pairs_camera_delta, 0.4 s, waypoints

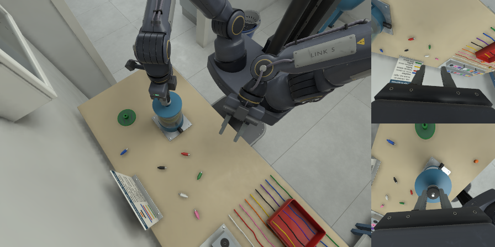R -71 -92 625, 3 40 92, 18 -90 39, 30. L 142 34 568, -30 81 50, 86 46 -22, 41. Base. Camera 746, -3 -39 -92

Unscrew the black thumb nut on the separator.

R: position x=-1 y=-1 z=+0 rotation rx=-1.4 ry=-20.2 rz=-47.1 grip=-29 | L: position x=+0 y=+0 z=+1 rotation rx=+0.5 ry=+0.7 rz=+0.2 | base forward=+0 left=+0 turn_left=+0.0
